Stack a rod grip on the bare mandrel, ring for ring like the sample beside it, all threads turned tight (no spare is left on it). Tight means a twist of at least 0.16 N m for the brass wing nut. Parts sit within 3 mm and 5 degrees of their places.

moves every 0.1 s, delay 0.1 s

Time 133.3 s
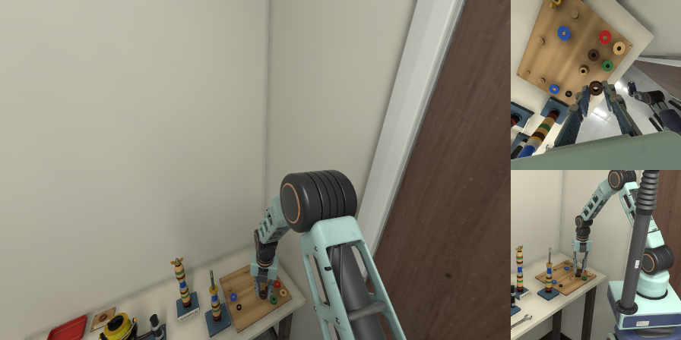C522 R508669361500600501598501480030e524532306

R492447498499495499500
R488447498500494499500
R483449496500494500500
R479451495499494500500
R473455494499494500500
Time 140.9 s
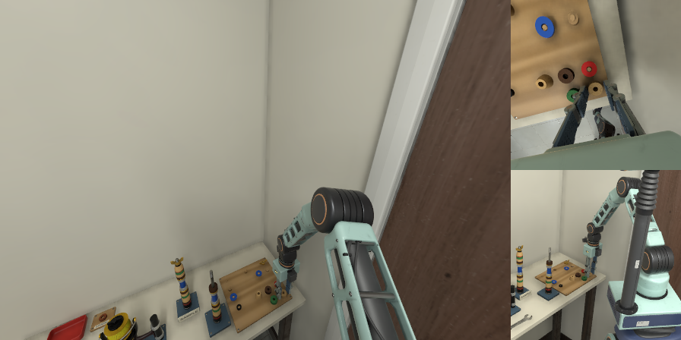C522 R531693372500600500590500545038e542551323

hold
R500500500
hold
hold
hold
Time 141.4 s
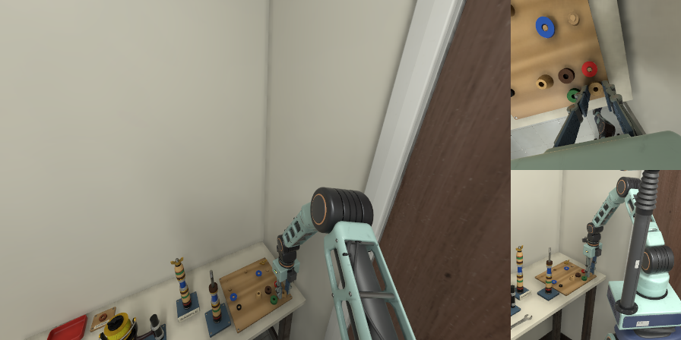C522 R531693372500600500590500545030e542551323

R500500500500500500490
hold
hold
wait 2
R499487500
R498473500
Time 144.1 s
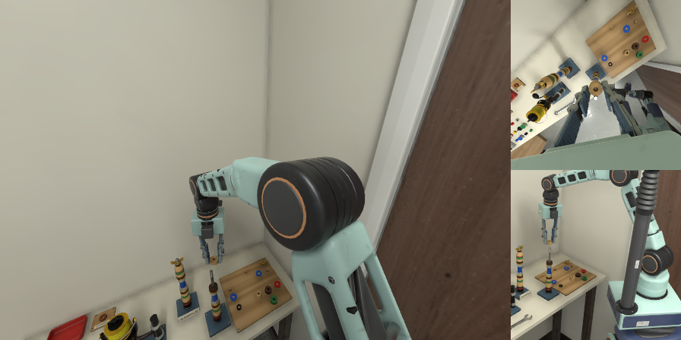C522 R462624357500600500600500510030e514524292

hold
hold
hold
hold
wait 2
R501500494
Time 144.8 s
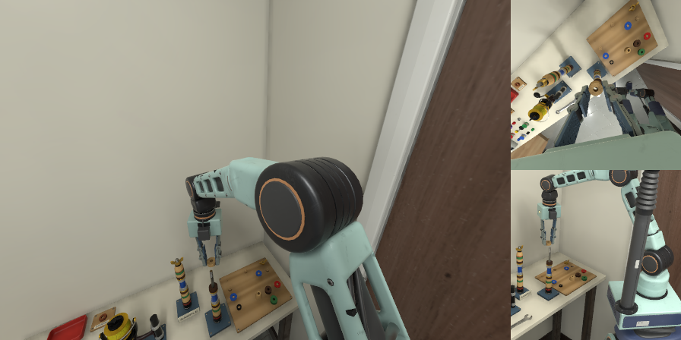C522 R462624357500600500600500510030e514524292

R501500488
R501500485
R501500487
R501500493
hold
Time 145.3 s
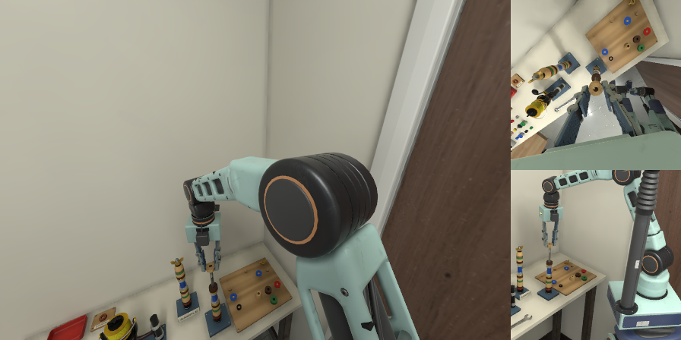C522 R463625351500600500600500510030e515522288

hold
hold
R500501500500500500506
R500502500
R500503500
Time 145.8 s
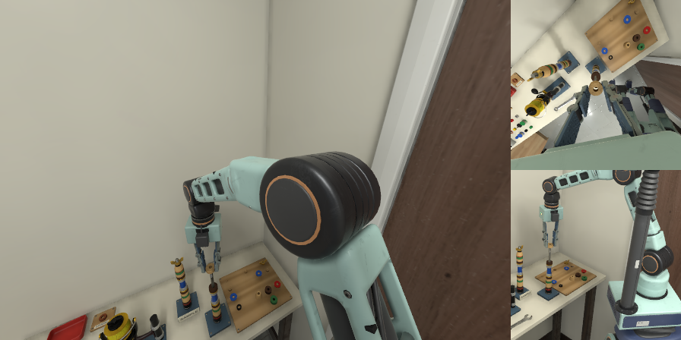C522 R463625351500600500600500510030e515522288

R500505500
R500506500
R500505500
R500503500
hold
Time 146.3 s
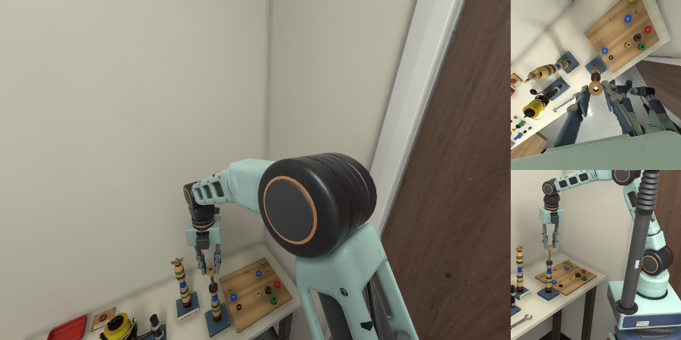C522 R463627351500600500600500510030e515522289

hold
hold
R500508500
R500517500
R500527500
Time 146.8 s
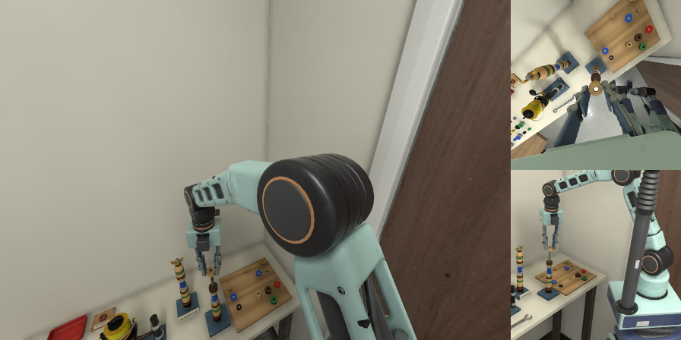C522 R463631351500600500600500510030e514523290

R500532501
R500530501
R500522500
R499513500
R500506500500500500511
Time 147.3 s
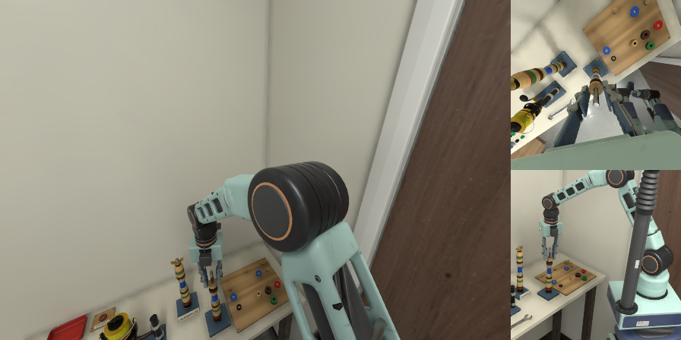C522 R463644351500600500600500510030e511527295

hold
R500500500
hold
hold
hold
R499499512
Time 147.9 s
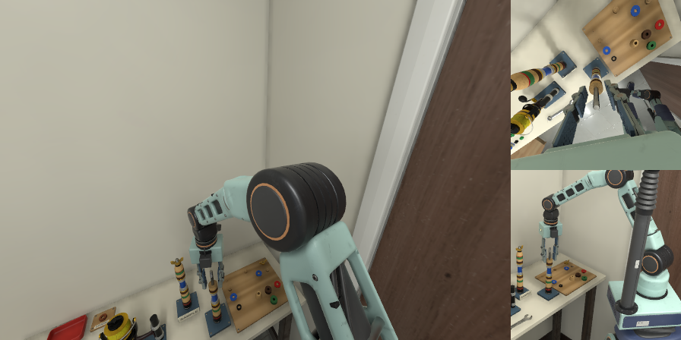C522 R463645351500600500600500510042e511527295

R499498524
R503502530
R510507529
R521515525
R531522521
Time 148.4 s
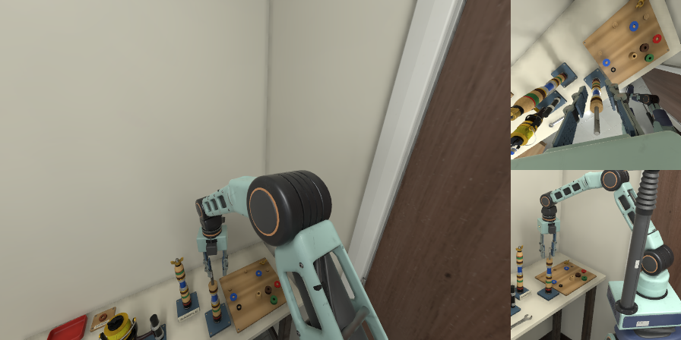C522 R467648365500600499600500510042e512534303

R537526517
R539527515
R538528512
R538528508
R539528504
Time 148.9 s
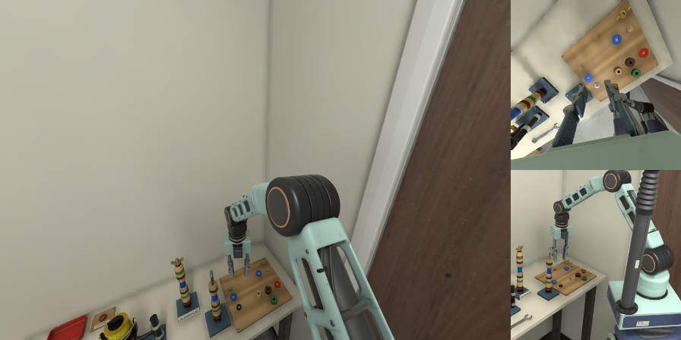C522 R488663372500600499600500510042e519538311

R539527500
R539527497
R540528493
R540527490
R538525489
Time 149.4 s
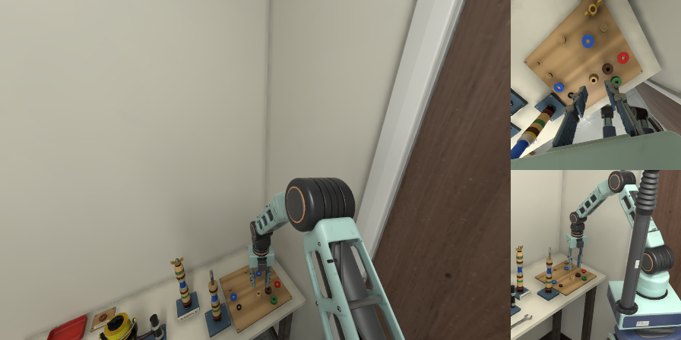C522 R510678369500600499600500510042e529541315

R530521490
R522516492
R512508495
hold
hold
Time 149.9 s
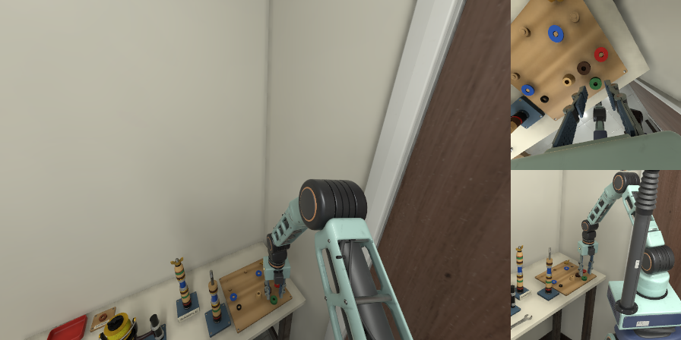C522 R520685366500600500600500510042e534543317

hold
hold
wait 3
R500507501
R500514501
R500517500
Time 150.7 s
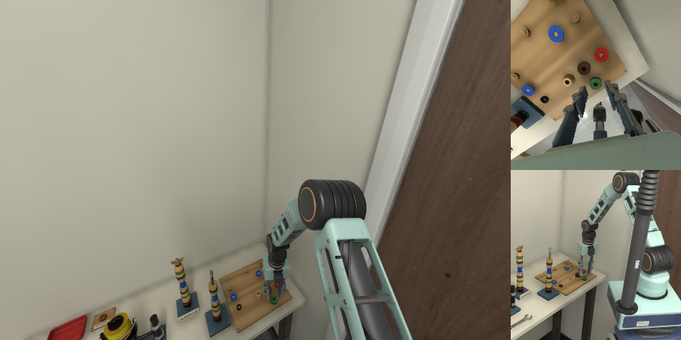C522 R520687366500600500600500510042e533545319

R500516499
R500511499
R500505500
hold
hold
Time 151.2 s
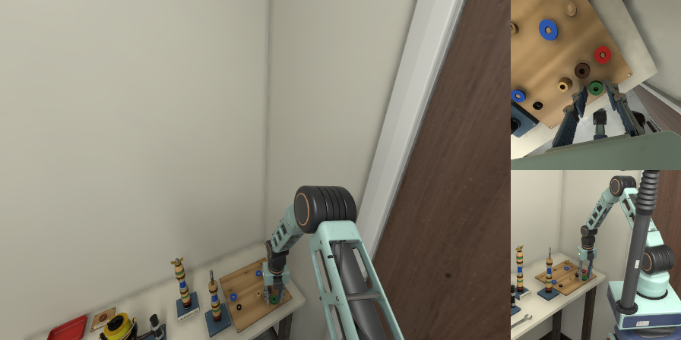C522 R520693366500600500600500510042e532548321

R500500500500500500483
hold
hold
hold
hold
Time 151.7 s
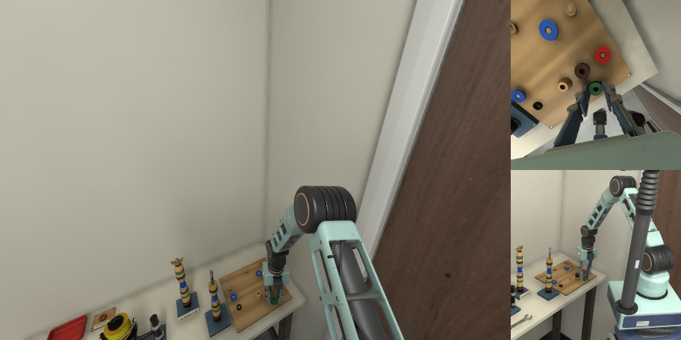C522 R520693366500600500600500510030e532548321

hold
hold
R500500500500500500490
hold
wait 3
R500487500
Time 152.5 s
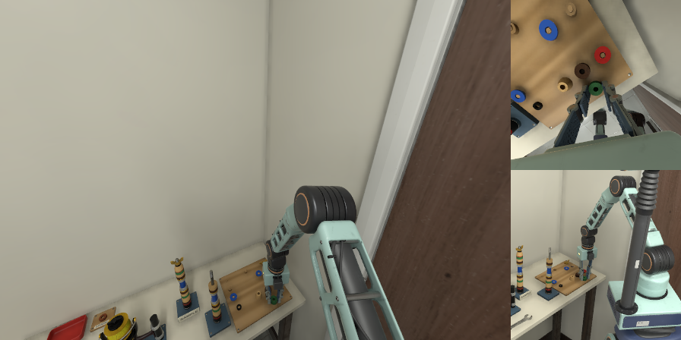C522 R520693366500600500600500510029e532548321

R500471500
R499457499
R498451499
R495448498
R492448497
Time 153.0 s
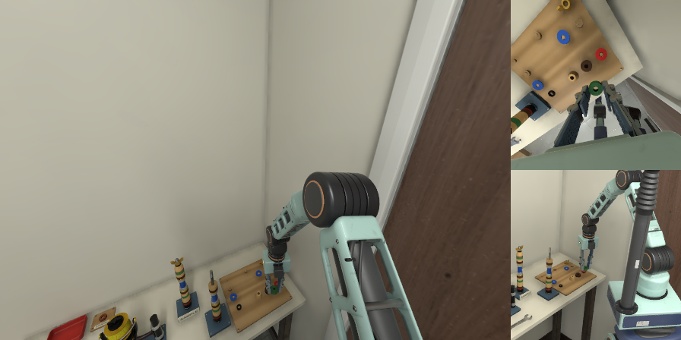C522 R519670366500600500600500510029e534534309

R489450496
R485451496
R480451495500500500500
R477455494
R471459492
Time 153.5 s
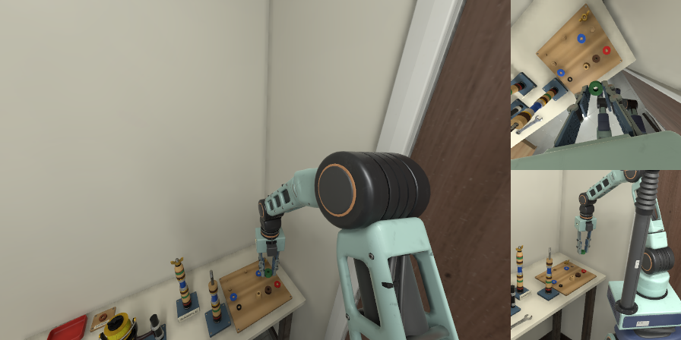C522 R510643363500600501600500510029e532522294

R465462491
R460468489
R457474489
R454481488
R451486487
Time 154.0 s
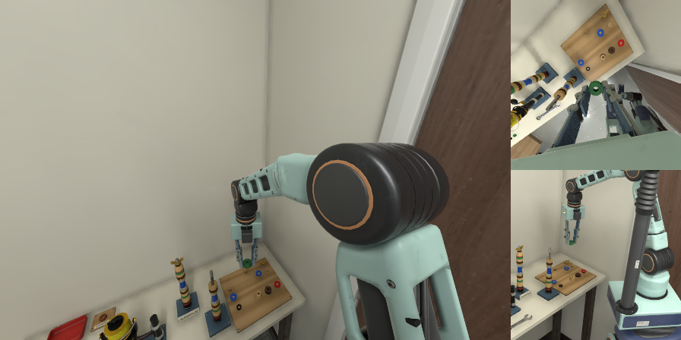C522 R488627357500600500600500510029e526519287

R450492486
R451495487
R458499489
R469501492
R484501496
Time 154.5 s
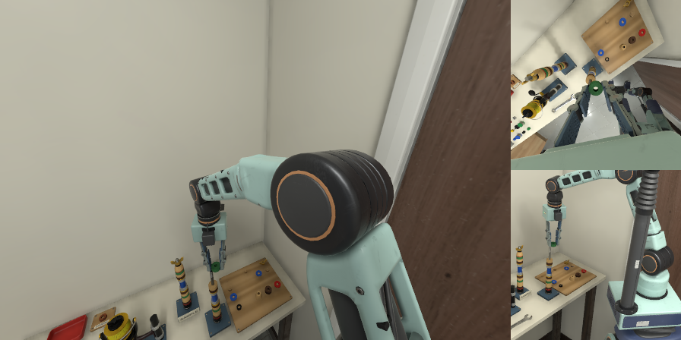C522 R465624351501600500600499510029e518521288

R495501499
hold
hold
R500500500500500500506
R500501500
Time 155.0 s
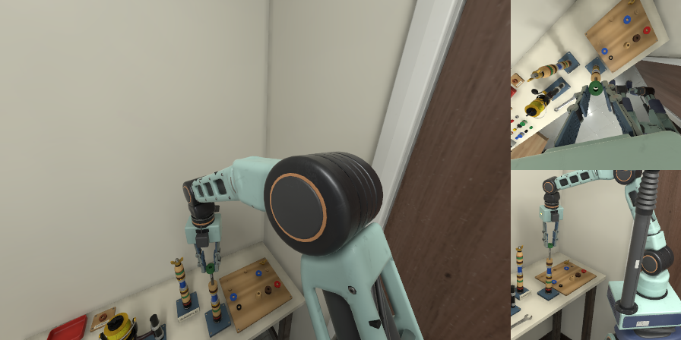C522 R463625351500600500600500510030e516522289

R500503500
R500505500
R500506500
R500505500
R500503500
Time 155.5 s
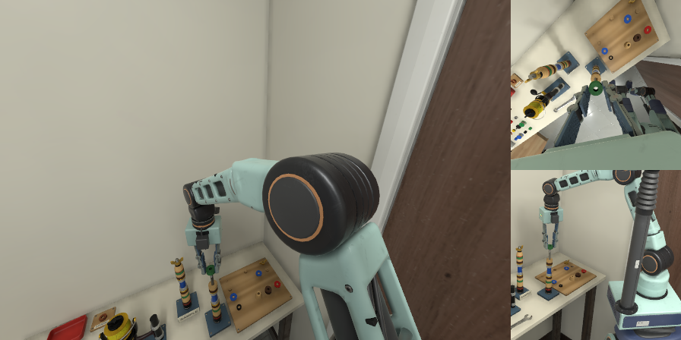C522 R463627351500600500600500510030e516522289

hold
hold
R500513500
R500526500
R500532501
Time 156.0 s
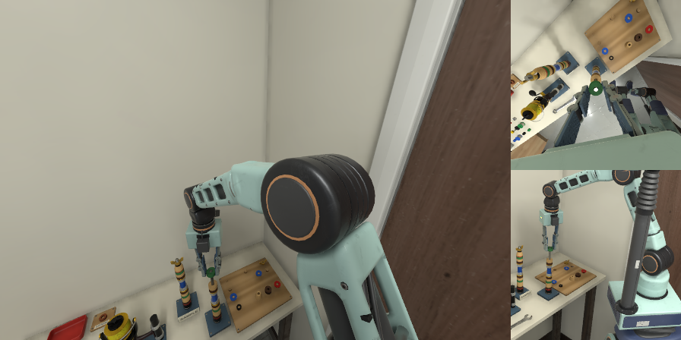C522 R463633351500600500600500510030e515524291

R500529500
R500519500
R500508500500500500511
R500502500
hold
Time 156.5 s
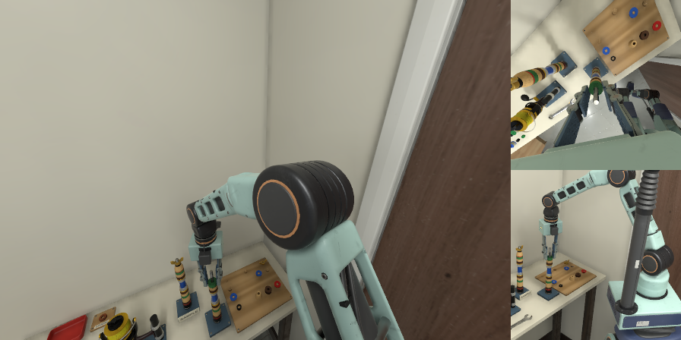C522 R463642351500600500600500510040e513526294

hold
hold
hold
R499498512
R499498525500501500500
R503502532500503500500
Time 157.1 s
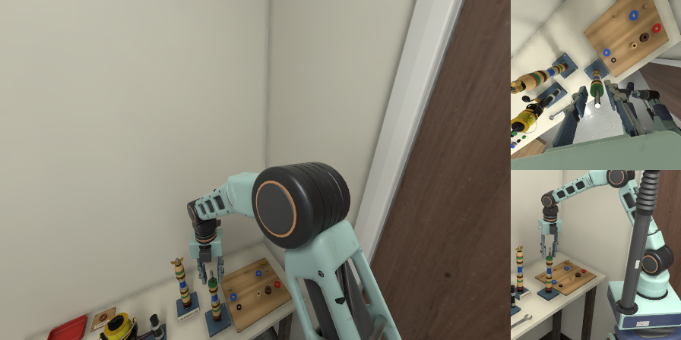C522 R462641356500600500600500509041e513529297

R509507532500506500500
R519514529500511500500
R527522526500515501500
R531525525501516501500
R533525525501517500500
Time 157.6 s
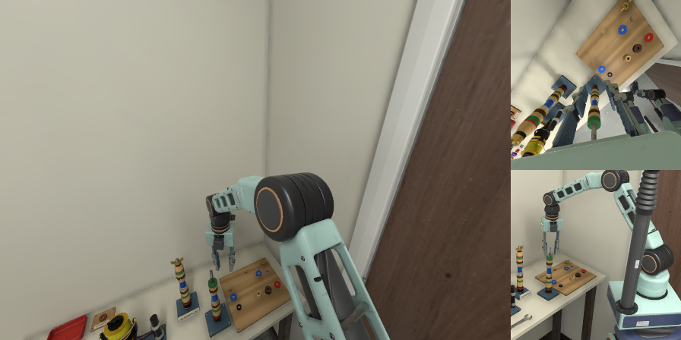C522 R474650372500600500599500487041e514536307

R534526523500518500500
R534526522500518500500
R534525517501517500500
R536525514501517500500
R537525509500517500500
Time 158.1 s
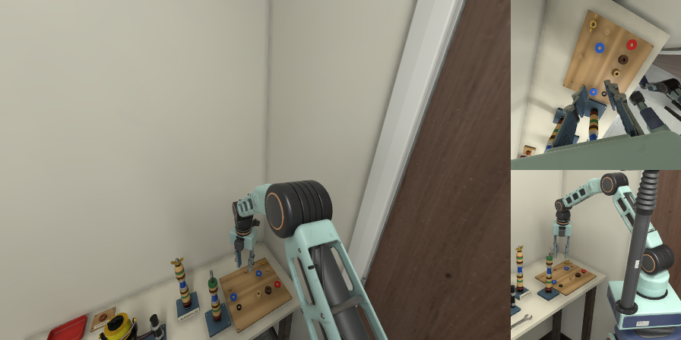C522 R493664382500600500589500455041e519543315

R540526505500517500500
R540526501501517500500
R540524500501517500500
R541525498500517500500
R540526498500516500500
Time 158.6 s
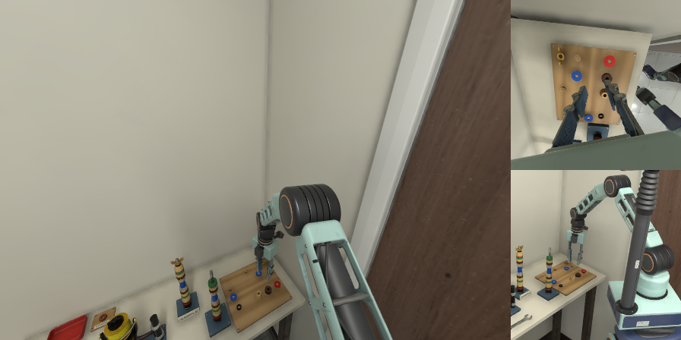C522 R515678383500600500570500429041e526547320

R532521499500514500500
R525515499500510499500
R513508499500505499500
hold
R500499500
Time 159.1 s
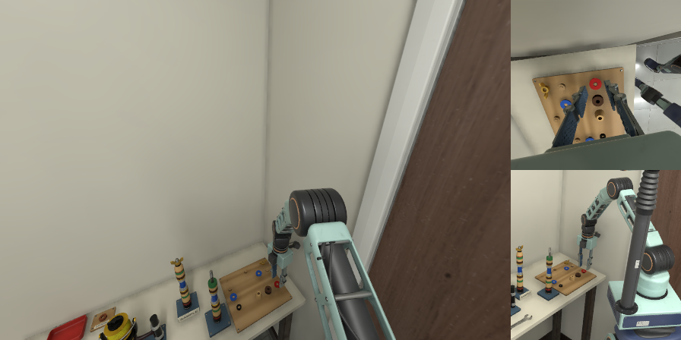C522 R526685382500600500558500419041e530551322

R500499500500500500500
hold
hold
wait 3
R500507500
R500514501
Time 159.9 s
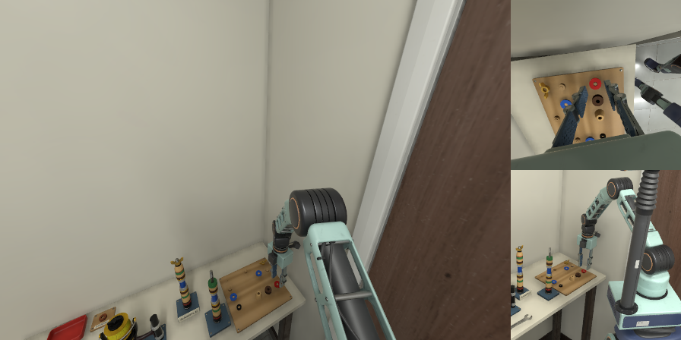C522 R526685382500600500558500419041e530551323

R500518501
R499516500
R500511500
R500505500
R500501500
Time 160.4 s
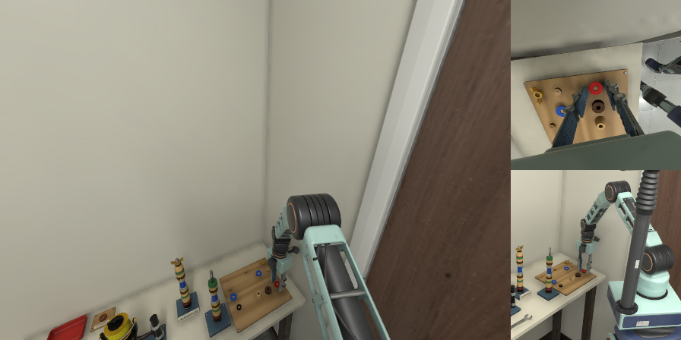C522 R526693382500600500558500419041e529556325

hold
R500500500500500500483
hold
hold
hold
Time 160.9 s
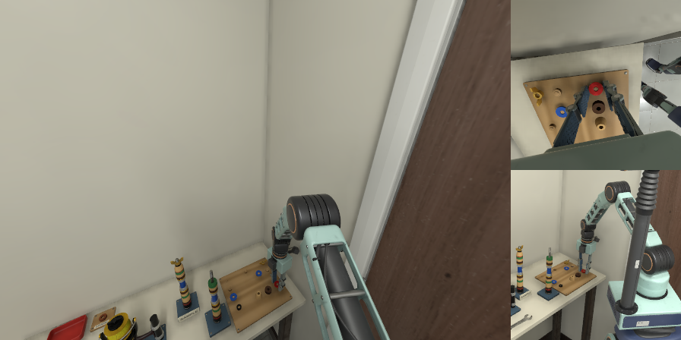C522 R526693382500600500558500419030e529556325

hold
hold
R500500500500500500490
hold
hold
hold
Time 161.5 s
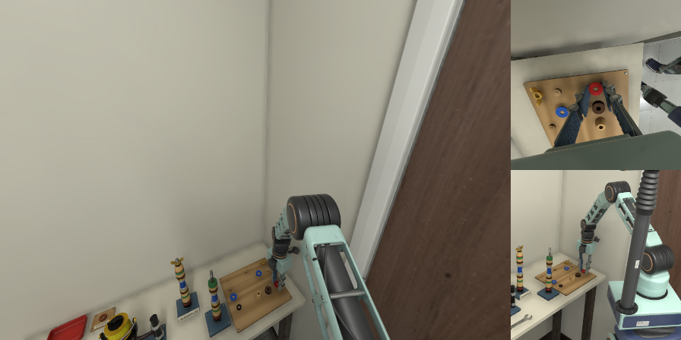C522 R526693382500600500558500419029e529556325

hold
R500486500
R499470500
R498456498
R496451497500499500500e503469480
R492447497500498500500e502469478
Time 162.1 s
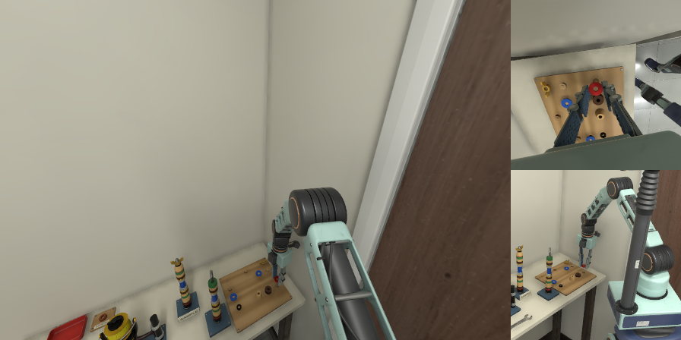C522 R525679382500600500558500419029e530544318

R488447495499497500500e498472477
R482450493499496500500e495475476
R478452491500495500500e495477476
R474456489499494500500
R469459487499493500500
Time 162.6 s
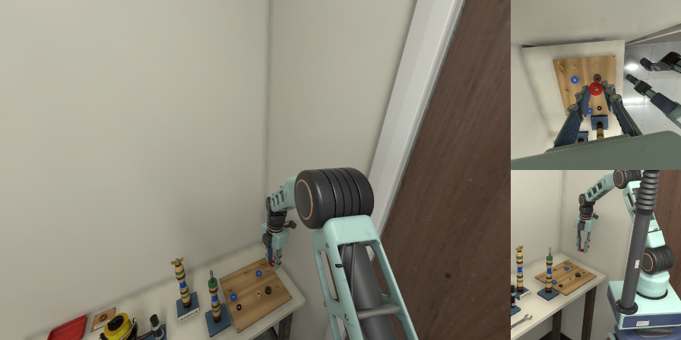C522 R516651378500600501564501423029e528530305

R463465486500491500500
R459469484500490500500
R457474482499490500500
R455479482499489500500
R452483481500488500500
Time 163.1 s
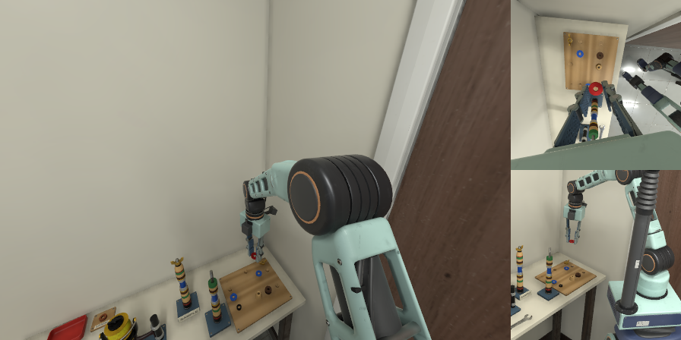C522 R495633370500600500577500436029e522524295

R452486480500487500500
R457488481500485500500
R462490481500483500500
R469492483500481501500
R477495485500481500500
